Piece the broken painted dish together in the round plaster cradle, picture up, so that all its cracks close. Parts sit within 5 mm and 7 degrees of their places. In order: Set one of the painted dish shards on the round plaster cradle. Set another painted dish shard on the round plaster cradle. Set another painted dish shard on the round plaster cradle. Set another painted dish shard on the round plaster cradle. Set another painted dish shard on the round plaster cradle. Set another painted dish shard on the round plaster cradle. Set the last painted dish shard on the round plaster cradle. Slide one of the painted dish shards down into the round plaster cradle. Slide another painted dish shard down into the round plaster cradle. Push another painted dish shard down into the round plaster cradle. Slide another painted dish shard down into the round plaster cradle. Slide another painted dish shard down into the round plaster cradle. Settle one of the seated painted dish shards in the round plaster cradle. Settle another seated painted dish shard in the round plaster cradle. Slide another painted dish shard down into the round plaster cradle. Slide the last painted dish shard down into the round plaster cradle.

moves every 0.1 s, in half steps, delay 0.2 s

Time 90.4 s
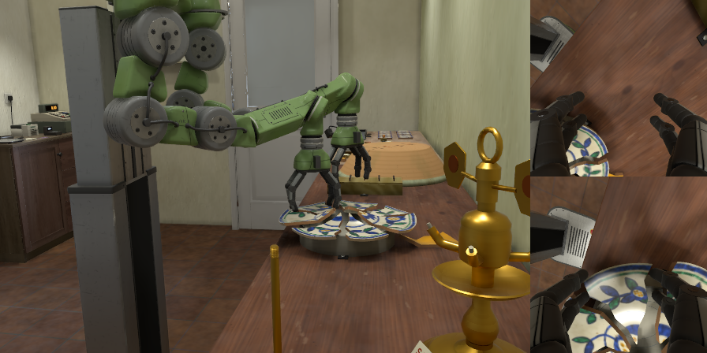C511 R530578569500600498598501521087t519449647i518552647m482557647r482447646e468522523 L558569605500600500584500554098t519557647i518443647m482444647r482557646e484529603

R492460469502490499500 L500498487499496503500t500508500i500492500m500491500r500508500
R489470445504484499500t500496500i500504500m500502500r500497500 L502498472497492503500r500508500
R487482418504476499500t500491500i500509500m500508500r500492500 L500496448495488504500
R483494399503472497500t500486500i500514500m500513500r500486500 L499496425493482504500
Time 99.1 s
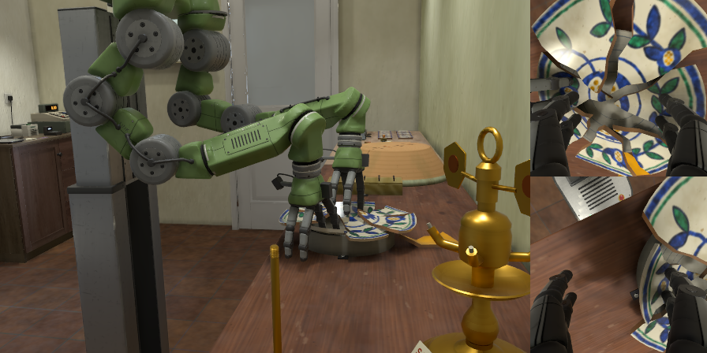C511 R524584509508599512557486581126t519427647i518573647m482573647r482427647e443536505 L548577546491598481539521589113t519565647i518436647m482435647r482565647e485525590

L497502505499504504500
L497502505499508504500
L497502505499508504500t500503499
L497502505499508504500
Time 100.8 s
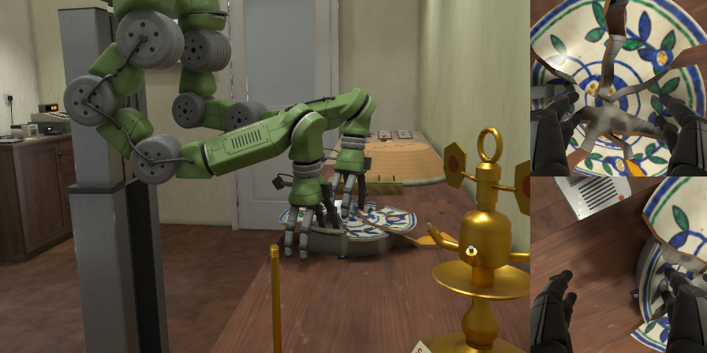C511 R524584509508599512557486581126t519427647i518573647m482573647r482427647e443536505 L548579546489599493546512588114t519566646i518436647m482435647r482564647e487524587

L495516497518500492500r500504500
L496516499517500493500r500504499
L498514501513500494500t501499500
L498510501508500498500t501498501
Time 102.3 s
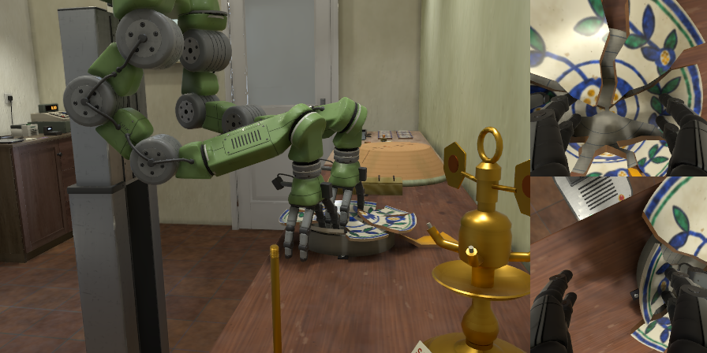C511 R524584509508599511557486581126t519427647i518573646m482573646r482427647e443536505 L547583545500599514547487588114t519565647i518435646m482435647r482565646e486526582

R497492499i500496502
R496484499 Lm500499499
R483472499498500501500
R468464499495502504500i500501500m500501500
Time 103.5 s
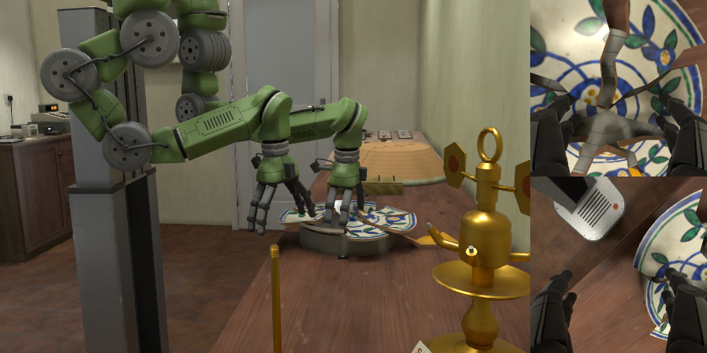C511 R506575522508600504585491552126t519427647i518573647m482573647r482427647e429529500 L547583545500599514547487588113t519565647i518435647m482435647r482566647e486526582

R485502557503536501500
R489502545503528501500
R493502532502518499500
R495500518502510499500
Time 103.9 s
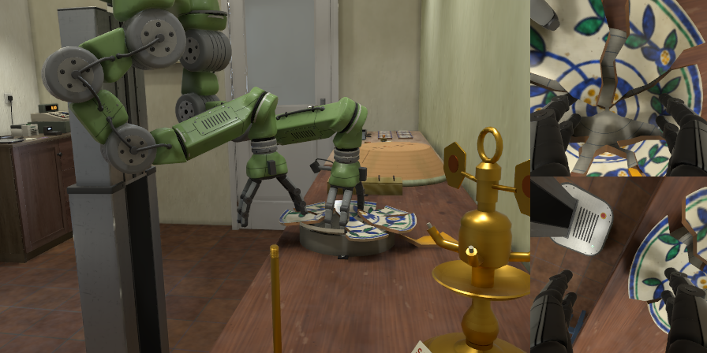C511 R501576535508600501597492523126t519427647i518573647m482573647r482427647e432529497 L547583545500599515547487588114t519565647i518435646m482435647r482566647e486526582

R497500509 Lm500501499
R499500504500502500500
Lr500501500
Lm500499500
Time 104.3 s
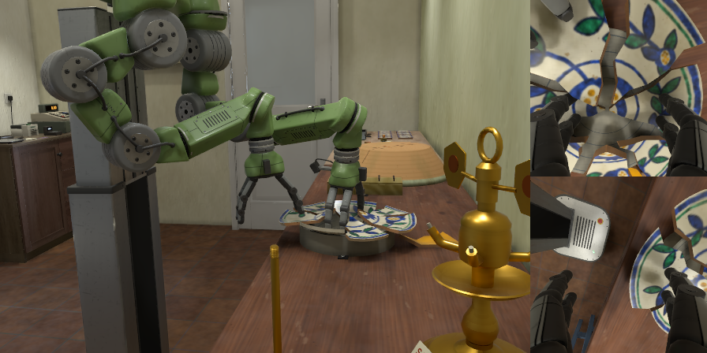C511 R501576539509600501598491516126t519427647i518573647m482573647r482427647e432528497 L547583545500599515547487588114t519565647i518435646m482436647r482565647e486526582

hold
Li500499501r500500499
R500502500e501508502
R500506500
R501512502 Lr500501500
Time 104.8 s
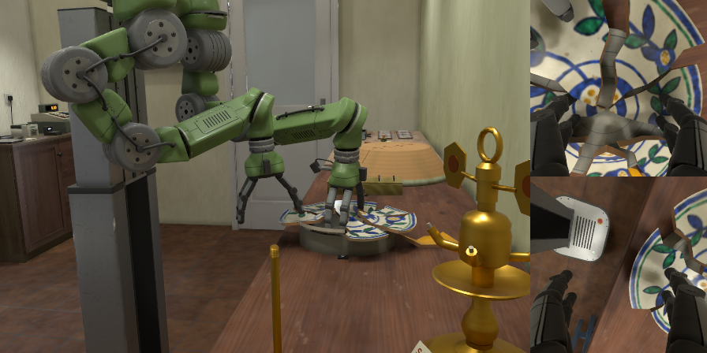C511 R501576539509600501598491516126t519427647i518573647m482573647r482427647e432529497 L547583545500599514547488588114t519565647i518435647m482435646r482565646e486526582

R503516501
R500518500
R500516500 Lr500501501
R500512500500502500500
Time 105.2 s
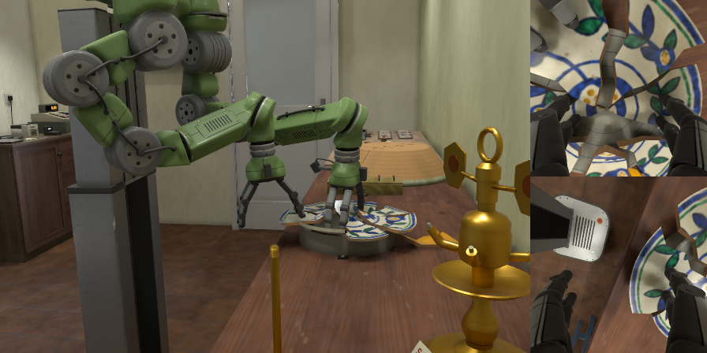C511 R501579539509600501598491516126t519427647i518573647m482573647r482427647e432531497 L547583545499599514547488588114t519565647i518435647m482435646r482565646e486526582

R501508502 Li500500499
R500506500501500502500i500499500
R500506500 Li500499499
R502506499
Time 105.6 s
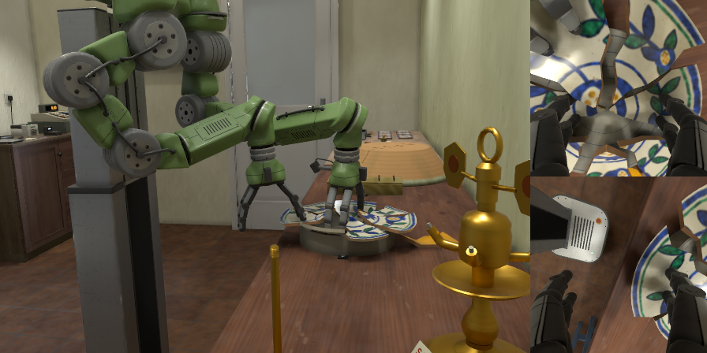C511 R502581539509600502598491515126t519427647i518574646m482574646r482427647e432531497 L547583545500599514547487588113t519565647i518435647m482435646r482565647e486526582

R504504501501500502500m500498501
R506504500503500503500i500497501 Li500499500
R506504500508502504500m500497501
R504504501509502503500i500496501
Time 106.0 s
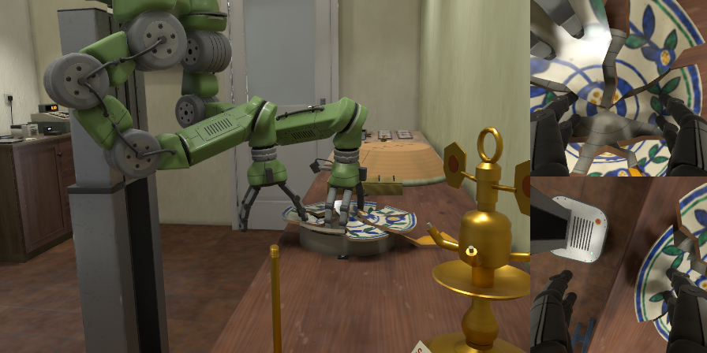C511 R503581539509600503598490515126t519427647i518575646m482575646r482427647e432532497 L547583545500599515547487587114t519565647i518435646m482435646r482565647e486526582

R505504503509502503500m500497501
R505506503508502504500i500496501m500497501
R504506501
R504506501
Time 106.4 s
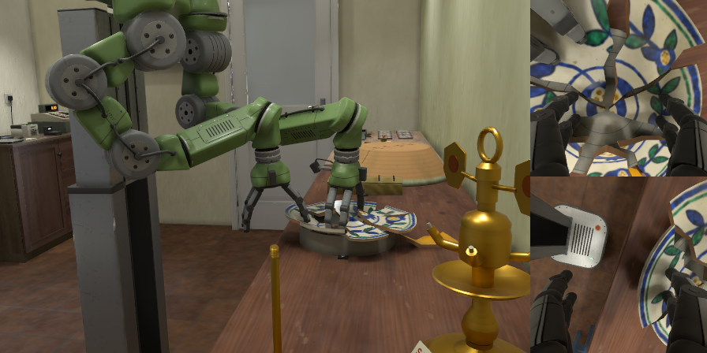C511 R504581539508599510599491513126t519427647i518573646m482574646r482427647e432532498 L547583545500599515547487587114t519565647i518435646m482435646r482565647e486526582

R504508501i500497502
R504508501 Lr500500499
R504506501
R504506501 Li500499501
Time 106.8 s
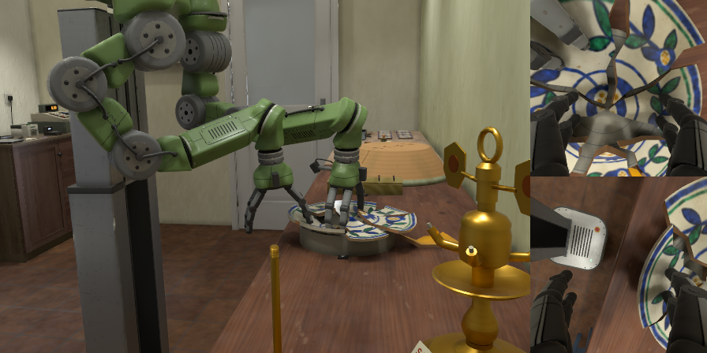C511 R506582539508599510599491513126t519427647i518574646m482574646r482427647e433533499 L547583545500599515547487587114t519565647i518435646m482435646r482565647e486526582

R504508499m500496502
R504508499
R504506499i500496502
R504506499 Lr500501501
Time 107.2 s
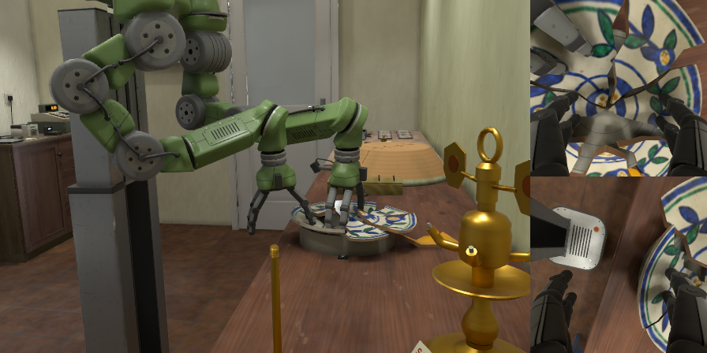C511 R508583539508599510599491513126t519427647i518574647m482574646r482427647e434533500 L547583545499599514547488588114t519565647i518435647m482435646r482565646e486526582

R502506499i500495501
R500506500
R500506500 Li500499499
Lr500501500
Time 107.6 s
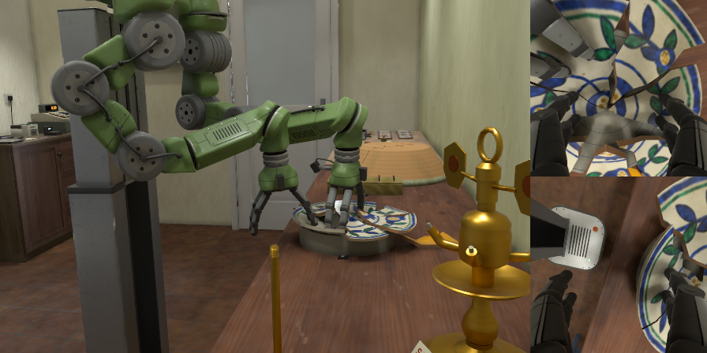C511 R509583539508599510599490513126t519427647i518572647m482573647r482427647e435534500 L547583545500599514546488588114t519565647i518435647m482435646r482565647e486526582

Ri500497501
hold
Ri500498501
Rm500498500
R496502501 L497508503
R496500501
R496496499i500498501 Lr500501500
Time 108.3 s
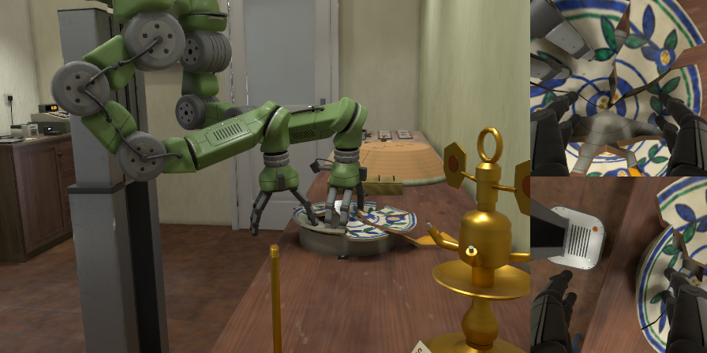C511 R509583539508599510599491513126t519427647i518572647m482573647r482427647e435534500 L547583545500599514546487588114t519565647i518435646m482435646r482565647e486526582

R495486497499502503500
R489476491494504502500
R479466481490508503500i500501500m500501500 Lr500501500
R478466463489502504500
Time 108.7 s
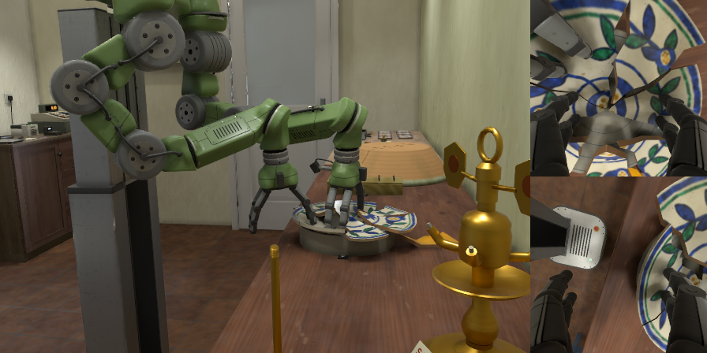C511 R508580538507599508599492512126t519427647i518571647m482571647r482427647e435532500 L547583545500599514546487588114t519565647i518435646m482435646r482565647e486526582

R485472446489488504500i500502499
R502482432492472502500
R520492424496456501500
R535498424498446501500
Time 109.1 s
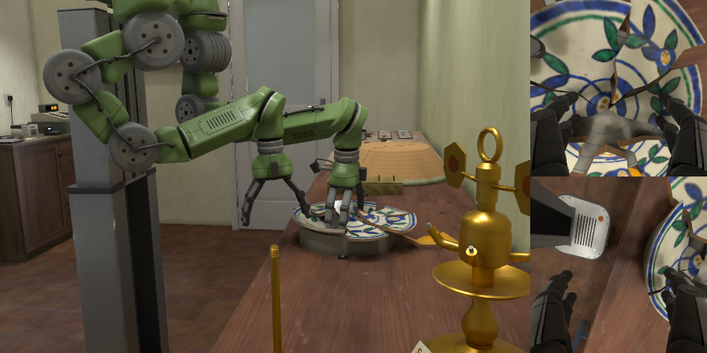C511 R505575526505600502598495520126t519427647i518573647m482573647r482427647e431529500 L547583545500599514546487588114t519565647i518435646m482435646r482565647e486526582

R546500427498444501500
R556500432497444499500
R562500438497442499500
R567500445499442498500
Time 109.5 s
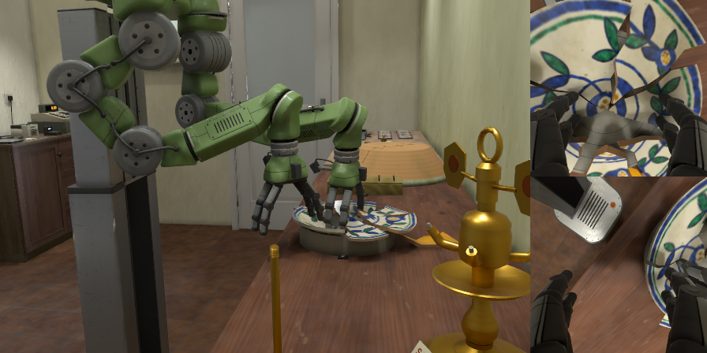C511 R514574510504600504582495558126t519427647i518573646m482573647r482427647e438532504 L547583545500599514547487588114t519565647i518435646m482435646r482565647e486526582

R573500452500444500500
R578500461497444499500
R583498470497444499500
R586498479499444498500
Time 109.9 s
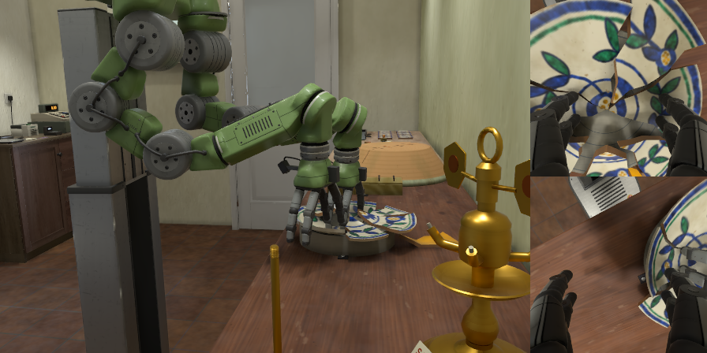C511 R530575499502600505550495586126t519427647i518573646m482573647r482427647e455534504 L547583545500599514547487588114t519565647i518435646m482435646r482565647e486526582

R588498487499442498500
R588500500499442498500
R587498510499444498500
R588498519499444498500
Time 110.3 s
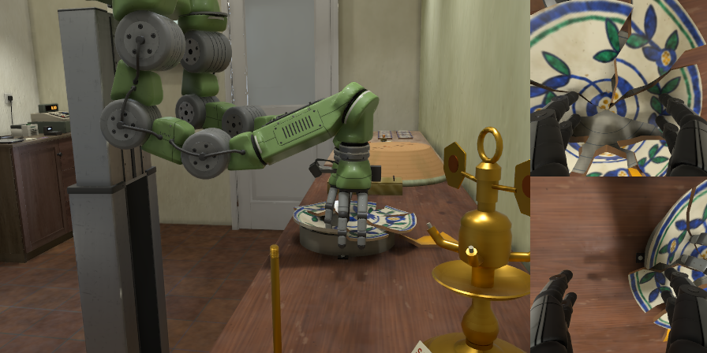C511 R548575496499600505510495599126t519427647i518573646m482573647r482427647e475533501 L547583545500599514547487588114t519565647i518435646m482435646r482565647e486526582

R586498527501442496500
R583500537501442496500 Li500498500
R580500546499444498500
R573502552499446498500
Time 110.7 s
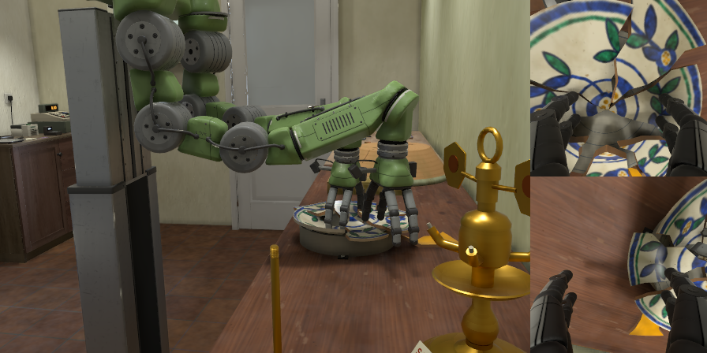C511 R567575500497600505468494594126t519427647i518573646m482573647r482427647e493530502 L547583545500599514547487588114t519565647i518435646m482435646r482565647e486526583

R564502555501450496500
R552502551501456496500
R541500544499464498500
R529500533499474498500
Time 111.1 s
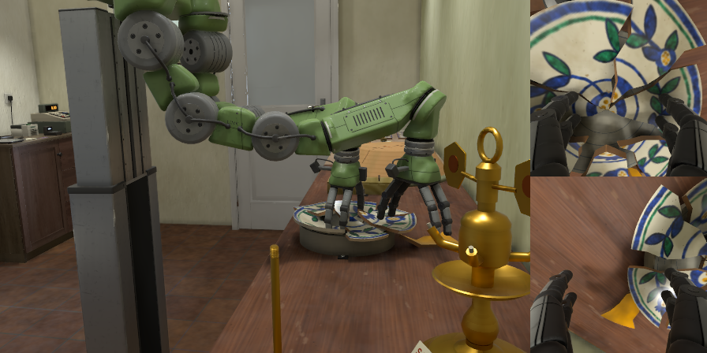C511 R580575510496600504435494576126t519427647i518573646m482573647r482427647e507525506 L547583545500599514547487588114t519565647i518435647m482435646r482565647e486526583

R518500524501484497500 Lr500501499
R508500512501492497500
hold
hold
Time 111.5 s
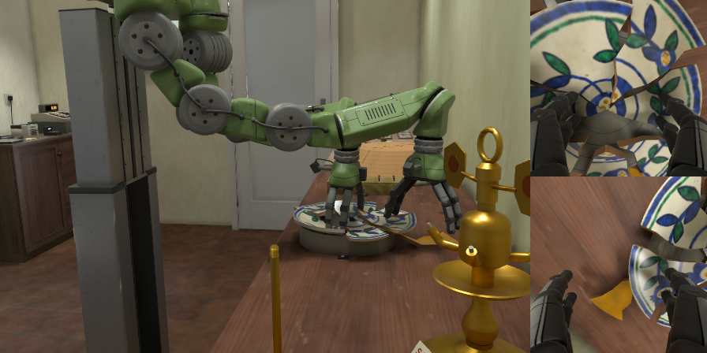C511 R585576515496600504425494566126t519427647i518573646m482573647r482427647e511522508 L547583545500599514547488588114t519565647i518435647m482435646r482565646e486526583

R499500503500500500500
Li500499500
Lr500502500
R498500501 Lr500502501
R500504500
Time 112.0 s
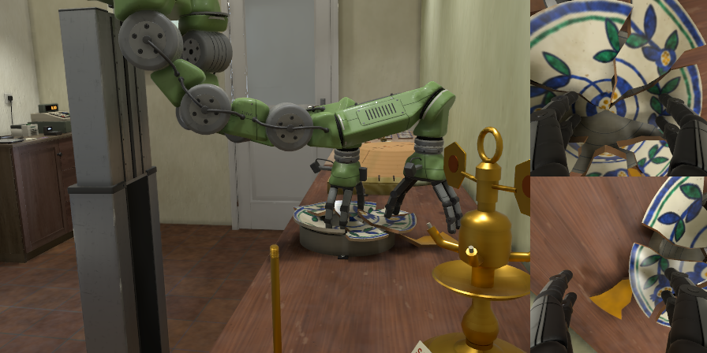C511 R585576515496600504425494566126t519427647i518573646m482573647r482427647e511522508 L547583545500599514547488588114t519565647i518435647m482435646r482565646e486526583

R501510502
R501516504497498499500
R501516502
R499514503
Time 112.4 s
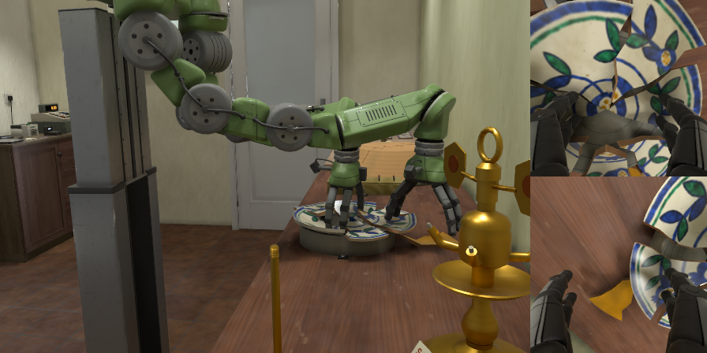C511 R586578515496600503425495566126t519427647i518573646m482573647r482427647e511522509 L547583545500599514547487588114t519565647i518435647m482435646r482565647e486526583

R499508503
R499506503
R496506501
R494506502i500499501
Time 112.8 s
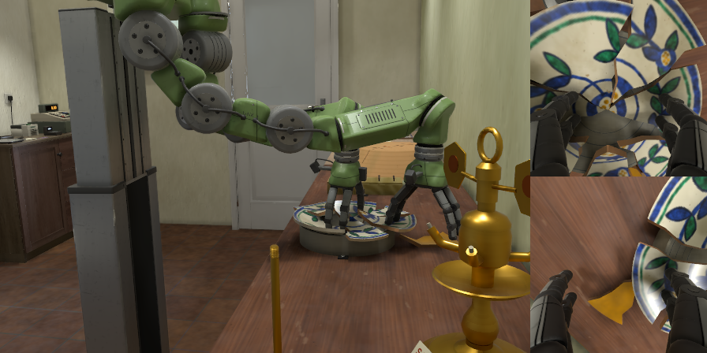C511 R586580515496600503424495565126t519427647i518574646m482573646r482427647e511523509 L547583545500599514547487588113t519565647i518435647m482435646r482565647e486526583

R493506504500500500500i500498501
R491504505501500497500
R491504505503500495500
R490504503505498494500i500497501
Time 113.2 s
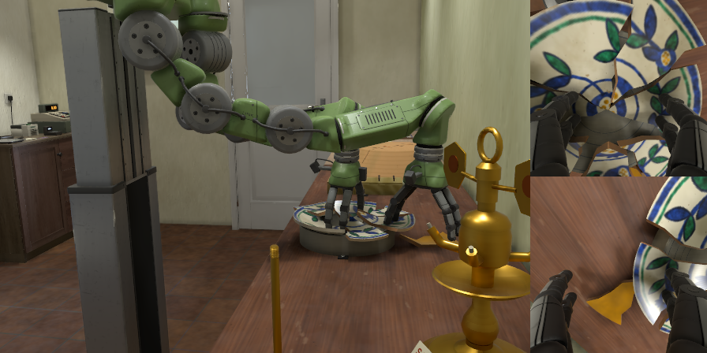C511 R585580516496600504424494565126t519427647i518574646m482574646r482427647e511524509 L547583545500599514547487588114t519565647i518435647m482435646r482565647e486526583

R490504503506498494500m500498501
R493504504506498492500
R493504504504498492500m500497502
R493506504i500497501m500496502
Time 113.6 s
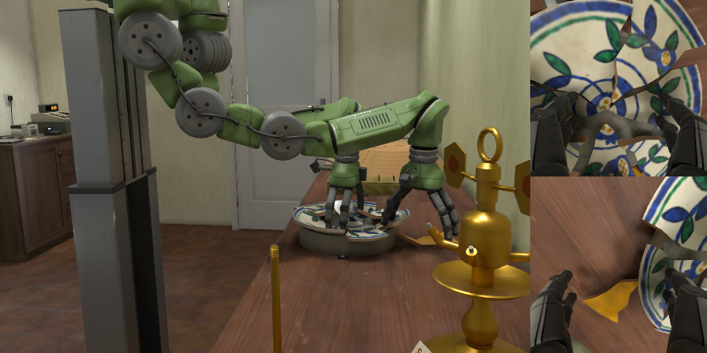C511 R584580517500600509423494564126t519427647i518574646m482575646r482427647e507527508 L547583545500599514547487588114t519565647i518435647m482435646r482565647e486526583

R493506504 Lr500501499
R493506504500500500500
R492506502i500496502m500495502
R492506502
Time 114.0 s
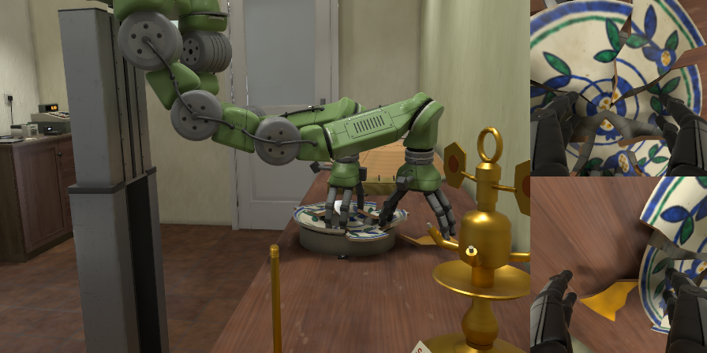C511 R582581518501599510423494563126t519427647i518574646m482575646r482427647e505529508 L547583545500599514547488588114t519565647i518435647m482435646r482565646e486526583

R492506502 Lr500502500
R492506502m500495501
R492506502m500494501
R492506502
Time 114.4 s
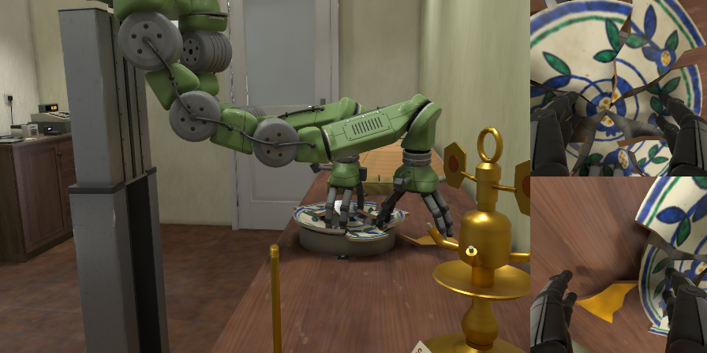C511 R581582518501599511423494563126t519427647i518574647m482574647r482427647e504530508 L547583545500599514547488588114t519565647i518435647m482435646r482565646e486526583

R492506502
R492506502i500496501
Li500498499
R496504501i500496501m500496502
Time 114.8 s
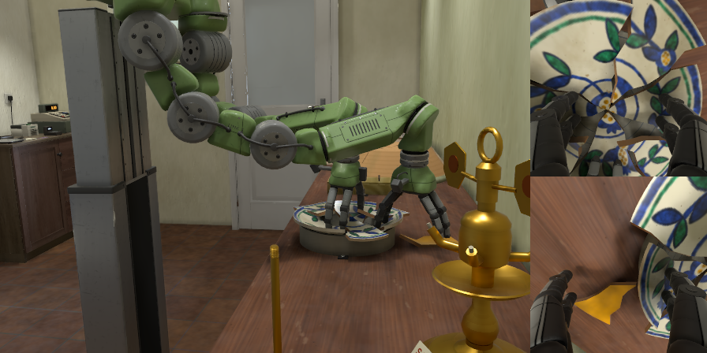C511 R580583519501599511423494563126t519427647i518573647m482573646r482427647e503531508 L547583545500599514547488588114t519565647i518435647m482435646r482565646e486526583

hold
R498504501 Lr500502501
Li500498500
hold
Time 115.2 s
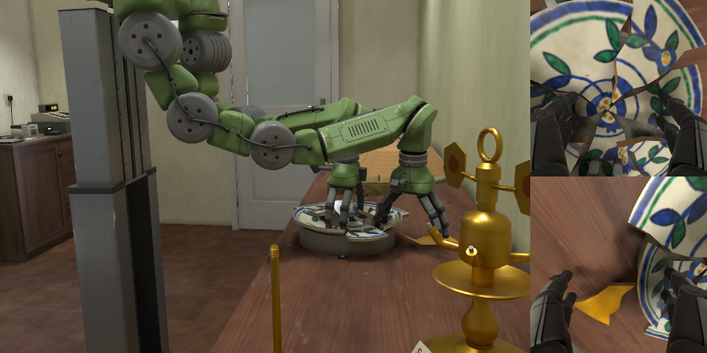C511 R580583519501599511423494563126t519427647i518573647m482572647r482427647e503531508 L547583545500599514547487588114t519565647i518435646m482435646r482565646e486526583

hold
Rm500497502 L499506504
L499504504
L499500504r500502499
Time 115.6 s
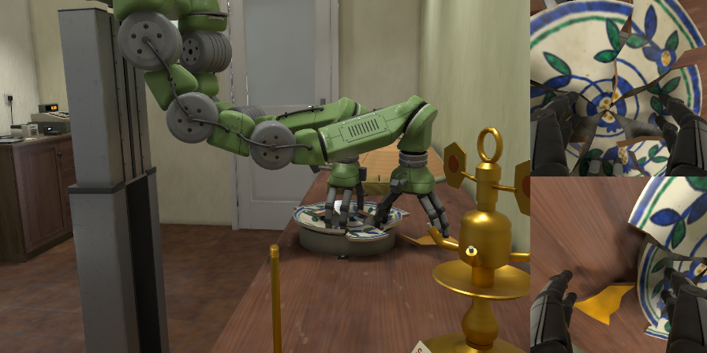C511 R580583519501599511423494563126t519427647i518573647m482573647r482427647e503531508 L547583545500599515547487588114t519565647i518435647m482435646r482565647e486526582

L499494504
Rm500496501 L502482506
Ri500497502 L504468505i500501500r500500499
L514460504498504501500t500506500i500495501m500494501r500505500
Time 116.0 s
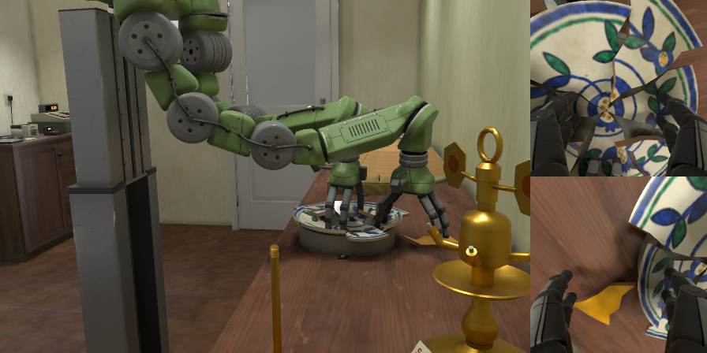C511 R580583519501599511423494563126t519427647i518573646m482573647r482427647e503531508 L547581546499599515547487588115t519565647i518433646m482435646r482566647e486525583

L527458506499508503500t500508499i500493500m500492500r500507500
L545462511495516504500i500495500
Ri500497501 L562474516491526505500t500503500m500498500
L576486520489536506500
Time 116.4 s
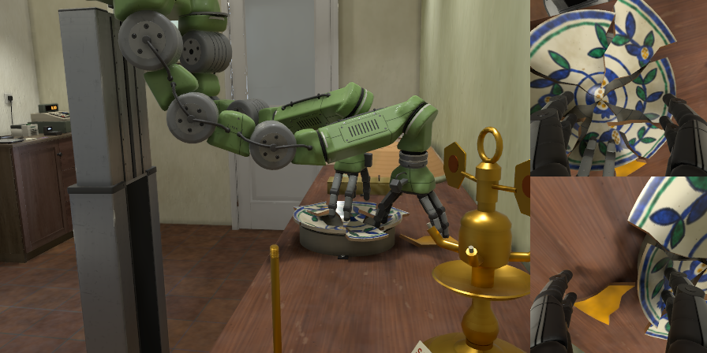C511 R580583519501599511423494563126t519427647i518573647m482573647r482427647e503531508 L553573547499599512552490585126t519572646i518427646m482427646r482573646e490521582

L585496524487544506500
L586502525485546507500
L581506523485544505500
Rm500496501 L567508519488536502500
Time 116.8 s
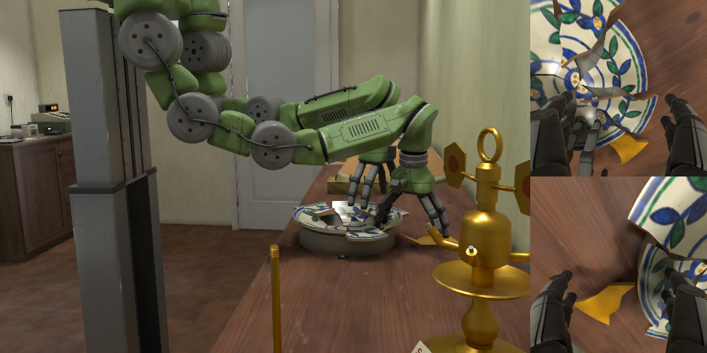C511 R580583519501599511423494563126t519427647i518573647m482573647r482427647e503531508 L571572552495600504576501565126t519573647i518427646m482427647r482573646e504519582

Ri500496501 L553510515491528499500
L537508511493520498500
L523506507496512499500
Ri500496501 L511504503497506499500
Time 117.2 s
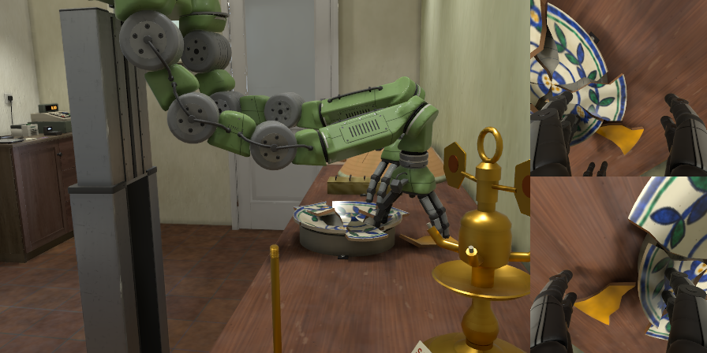C511 R580583519501599511423494563126t519427647i518573647m482573646r482427647e502531508 L583574555494600498588507547126t519573647i518427646m482427647r482573646e514518583

L503502501
Rm500496502
hold
hold
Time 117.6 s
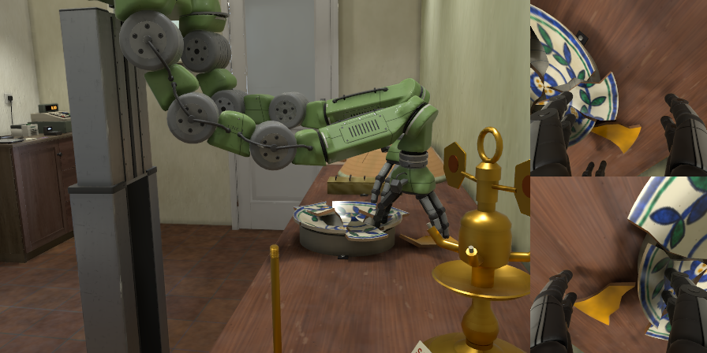C511 R580583519501599511423494563126t519427647i518573646m482573646r482427647e502531508 L585574556494600497589507544126t519573647i518427646m482427647r482573646e516518583

hold
hold
L497500499
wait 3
L498504501
L496510501500498500500
Ri500497502 L496516501500496500500
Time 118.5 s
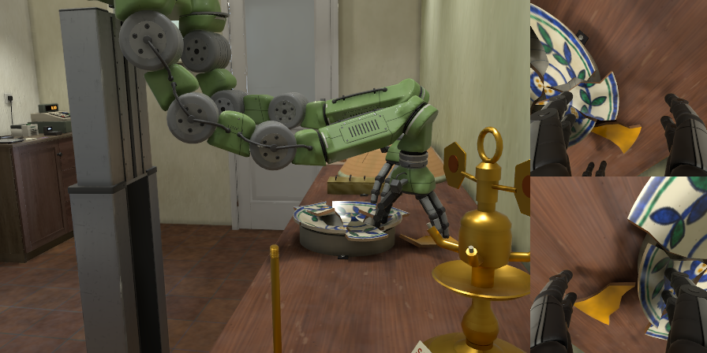C511 R580583519501599511423494563126t519427647i518573646m482573647r482427647e502531508 L585575555494600497589507544126t519573647i518427646m482427647r482573646e515519583

L496518501500496500500
L496516501500496500500
Rm500495502 L496514501
L498508501
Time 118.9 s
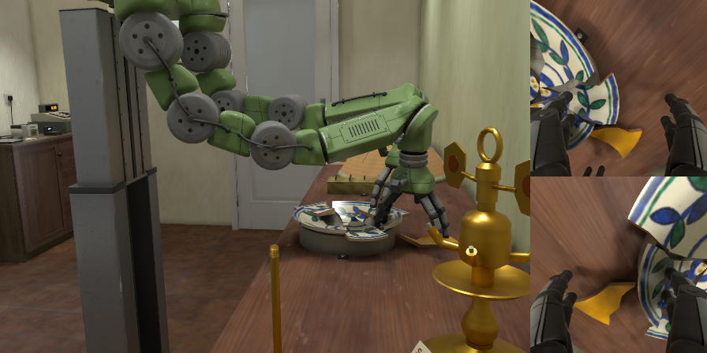C511 R580583519501599511423494563126t519427647i518573647m482573647r482427647e502531508 L584578556494600497588507547126t519573647i518427646m482427647r482573646e515520583

L498506501
Ri500496501 L498512501
L498520501500502500500
L503514501500506500500
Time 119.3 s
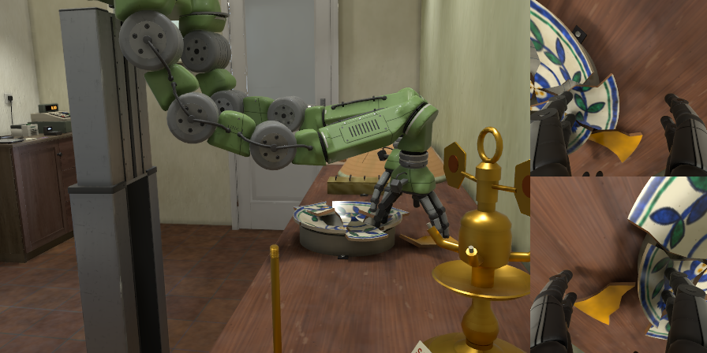C511 R580583519501599511423494563126t519427647i518573647m482573647r482427647e502531508 L584580556494600497588507547126t519573647i518427646m482427647r482573646e515521583

L505502503500512500500
L508498504500514500500m500503501
L508496504500514500500m500504501
Rm500496501 L508494504499510498500i500502501
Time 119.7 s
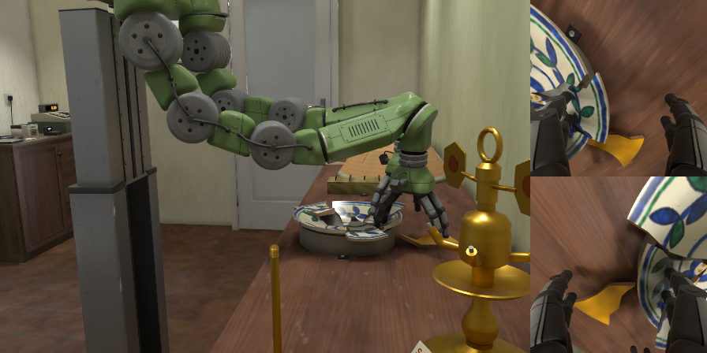C511 R580583519501599511423494563126t519427647i518573647m482573647r482427647e502531508 L585583556493600497591508542126t519573647i518426646m482424646r482573646e516521583

L506498505m500504501
L503498503i500503501m500504502
L501498502502500499500i500504502
hold
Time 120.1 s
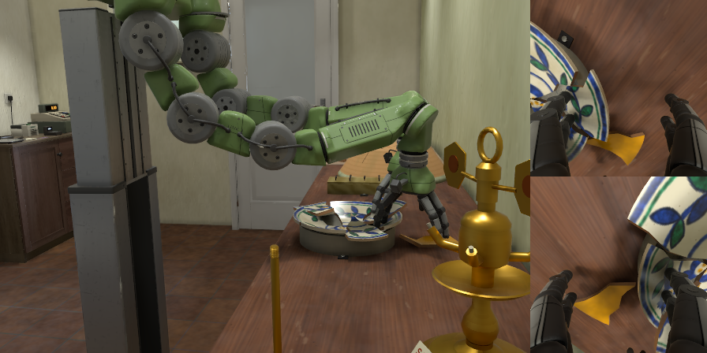C511 R580583519501599511423494563126t519427647i518573647m482573646r482427647e502531508 L586582557493600497593508536126t519573647i518424646m482426646r482573646e517521583

Li500505502
Lm500504502
L499502498499504498500
L498502494499508498500i500505502m500505502
L498504492500510500500
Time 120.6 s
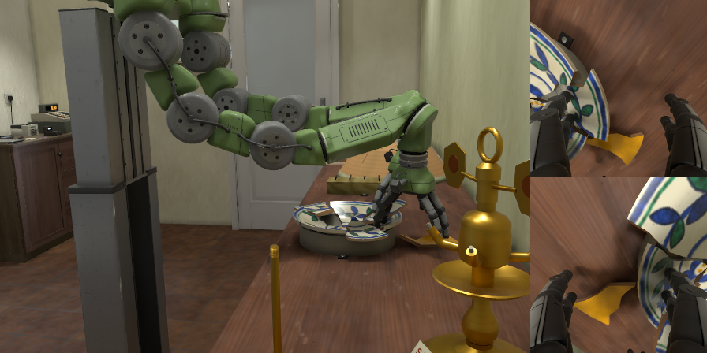C511 R580583519501599511423494563126t519427647i518573647m482573646r482427647e502531508 L586582557493600497593508536126t519573647i518426646m482426647r482573646e518520583

L497506490502512499500
L494506489501512497500i500505502m500504501
L493506490501510497500i500506502
Rm500496502 L491508492499506498500
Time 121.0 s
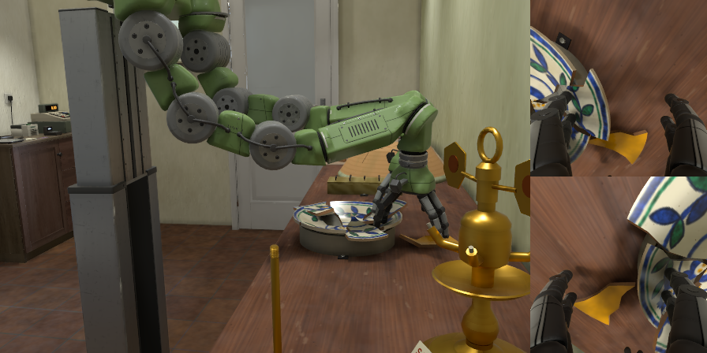C511 R580583519501599511423494563126t519427647i518573647m482573646r482427647e502531508 L586582555492600498595508529126t519573647i518426646m482427647r482573646e518520582

Ri500497501 L490508495m500503501
L491508497
L489508497m500502500
L489508497
